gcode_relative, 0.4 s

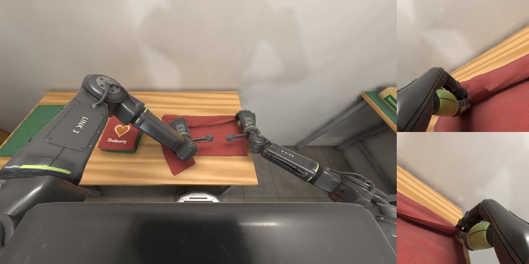R 530 -214 30, 58 1 -81, 81 -1 58, 0, tips 16 40 124, 23 53 126, 4 50 126, -13 47 121, -28 49 109. L 468 82 36, 45 14 -88, -84 -27 -47, 0, tips 14 -40 125, 21 -52 126, 4 -51 126, -12 -47 122, -28 -49 109. Base. Head 0 58. Camera 92 -1 599, 53 0 -85, 0 -100 0

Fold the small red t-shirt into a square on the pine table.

T1 G91 G1 X5.5 Y0.8 Z1.1
T2 G91 G1 X8.5 Y-0.4 Z0.9 A0.0 B0.0 C-0.8 S0.0
